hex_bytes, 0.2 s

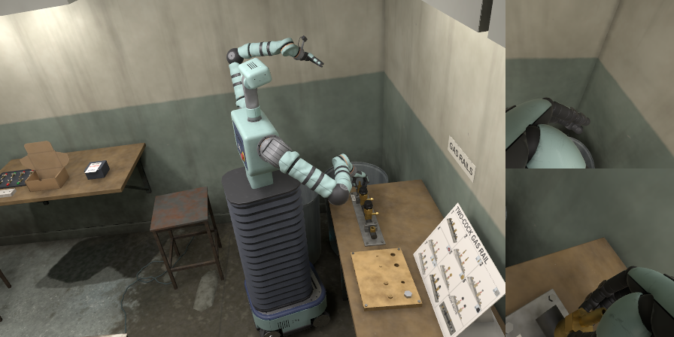R 353 1231 1665, 0 100 0, 98 0 20, 18, tips 13 24 104, 17 55 105, 4 53 105. L 243 689 2018, 76 53 -37, -20 -36 -91, 81, tips 13 10 103, 18 -89 104, 3 -89 105. Base. Camera 1287, -8 53 85, 99 16 0

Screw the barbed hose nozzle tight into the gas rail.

7FA7FE80080080AC87F548008008008008008008008008008017F7800800800800000800800800800800800800800800800800800
